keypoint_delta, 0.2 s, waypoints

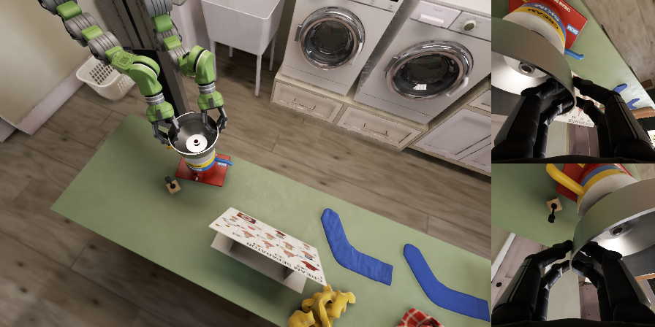R -261 777 468, 17 86 -47, 95 -2 31, 0, tips 18 -6 146, 18 9 147, -18 6 146, -18 -8 147. L -90 779 524, 17 87 -47, 95 -1 31, 0, tips 19 5 145, 18 -11 145, -18 -7 146, -18 7 146. Base. Camera 1080, 3 90 43, 100 -3 0

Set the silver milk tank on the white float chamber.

R497509499496499499504499502t500515492i500474486m500478488r500525486 L499507500500500499500500499t500487492i500522489m500524487r500478488 B500500500
